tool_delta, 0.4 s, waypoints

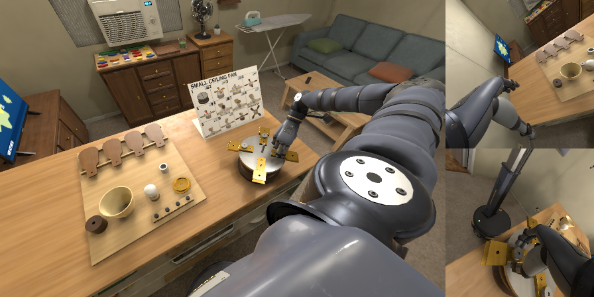R 258 577 457, 0 100 0, -58 0 -82, 36, tips 14 21 124, 24 72 125, 6 72 125, -10 40 66, -22 39 59. L -466 283 -36, 0 100 0, 64 0 -77, 96, tips 15 12 123, 21 -106 124, 4 -106 125, -13 -107 122, -28 -104 102. Base. Head -40 50. Camera 714, 0 77 64, 100 0 0

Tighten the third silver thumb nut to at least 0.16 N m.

R500500499501500395499t500500500i500500500m500500500r500501499l500500499 L499501500 B500500500 E500500
